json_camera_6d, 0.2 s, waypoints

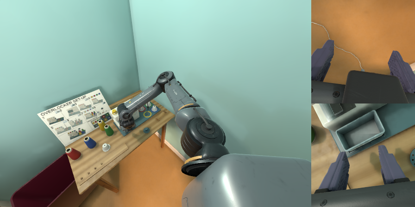R -211 185 812, -21 37 90, 90 -30 33, 50. L -302 609 511, 0 72 69, 7 -69 72, 94. Base. Head -86 44. Camera 803, 0 -72 -69
{"right": {"position": [-0.211, 0.185, 0.812], "rotation": [-0.389, -0.879, 0.275, 0.898, -0.295, 0.327], "gripper": 0.050}, "left": {"position": [-0.302, 0.609, 0.511], "rotation": [-0.998, -0.049, 0.050, 0.069, -0.690, 0.720], "gripper": 0.094}, "base": [0.000, 0.000, 0.000], "head": [-1.501, 0.765]}

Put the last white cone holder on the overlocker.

{"right": {"position": [-0.255, 0.207, 0.789], "rotation": [-0.413, -0.877, 0.247, 0.882, -0.317, 0.349], "gripper": 0.050}, "left": {"position": [-0.302, 0.610, 0.511], "rotation": [-0.998, -0.048, 0.050, 0.069, -0.691, 0.720], "gripper": 0.094}, "base": [0.000, 0.000, 0.000], "head": [-1.501, 0.765]}
